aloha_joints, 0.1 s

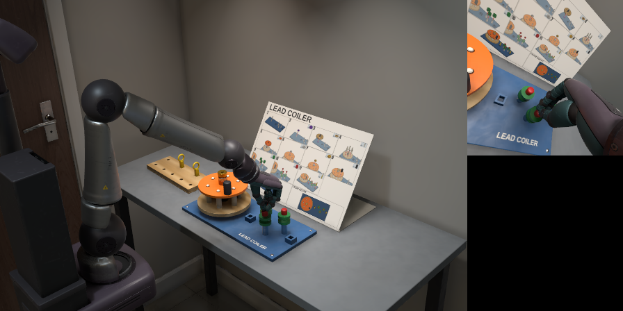R joints 21 9 -3 114 24 22 -33, 493 -138 906, 1 0 -100, 99 -17 1, 0, tips 16 45 123, 24 51 125, 6 50 124, -10 40 61, -21 40 55. Torso joints 543. Base. Camera -456 -1109 1733, 59 68 -44, 74 -67 -5
[0.361, 0.156, -0.047, 1.998, 0.427, 0.381, -0.583, 0.00, 0.016, 0.045, 0.123, 0.024, 0.051, 0.125, 0.006, 0.050, 0.124, -0.010, 0.040, 0.061, -0.021, 0.040, 0.055, 0.543, 0.000, 0.000, 0.000]

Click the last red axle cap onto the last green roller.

[0.375, 0.181, -0.032, 2.019, 0.461, 0.344, -0.623, 0.00, 0.017, 0.059, 0.117, 0.021, 0.041, 0.122, 0.005, 0.044, 0.121, -0.010, 0.041, 0.058, -0.021, 0.040, 0.053, 0.542, 0.000, 0.000, 0.000]
